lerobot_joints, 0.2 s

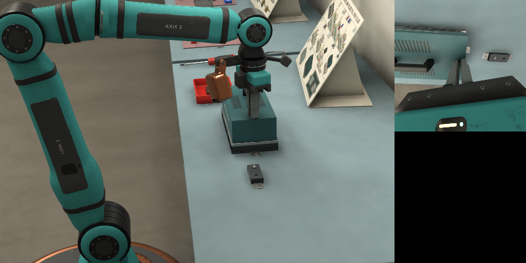R joints 19 -17 116 0 82 166, 457 -134 109, -1 0 -100, -7 -100 0, 7. Base. Camera -269 -1447 782, 36 83 -43, 91 -42 -5
{"j1.pos": 18.6, "j2.pos": -16.9, "j3.pos": 115.6, "j4.pos": -0.2, "j5.pos": 81.8, "j6.pos": 165.6, "grip.pos": 7, "forward.pos": 0.0, "left.pos": 0.0, "turn_left.pos": 0.0}

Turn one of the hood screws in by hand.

{"j1.pos": 18.7, "j2.pos": -17.1, "j3.pos": 115.7, "j4.pos": -0.1, "j5.pos": 81.4, "j6.pos": 165.5, "grip.pos": 16, "forward.pos": 0.0, "left.pos": -0.1, "turn_left.pos": 0.0}
